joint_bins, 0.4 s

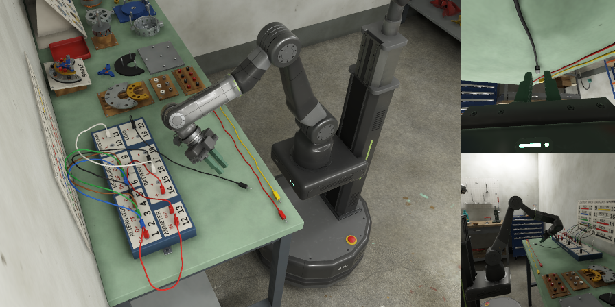R joints -2 32 74 35 102 52, 474 87 53, -44 55 -71, -78 -63 0, 19. Torso joints 275. Base. Camera 826 958 1146, -27 -62 -74, -91 42 -1

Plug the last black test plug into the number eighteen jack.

116 120 145 134 113 135 44 128 128 128 128
